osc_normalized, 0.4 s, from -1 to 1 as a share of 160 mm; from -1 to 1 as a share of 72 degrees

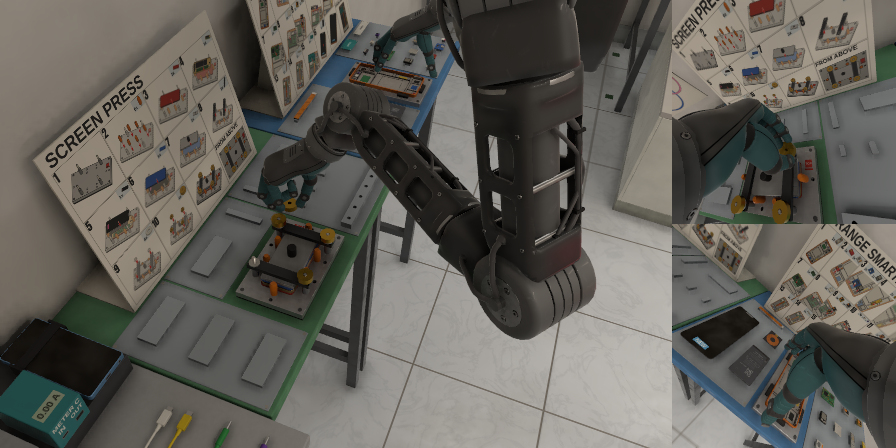R 158 -339 91, 0 0 -100, 100 0 0, 96, tips 15 -12 123, 21 106 124, 4 106 125, -13 107 122. L 294 94 86, -1 -1 -100, -97 -24 1, 17, tips 15 -31 124, 24 -64 125, 6 -62 125, -10 -42 56. Base. Camera 83 781 801, 13 -67 -73, -98 -21 2

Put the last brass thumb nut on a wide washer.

[0.000, 0.000, 0.000, 0.000, 0.000, 0.000, -1.00, 0.000, 0.000, 0.000, 0.000, 0.000, 0.000, 0.000, 0.000, 0.000, 0.000, 0.000, 0.000, 0.118, 0.413, 0.111, 0.005, -0.002, 0.387, 0.95, 0.000, 0.000, 0.000, 0.000, 0.000, 0.000, 0.000, 0.000, 0.000, 0.000, 0.000, 0.000, 0.000, 0.000, 0.000]
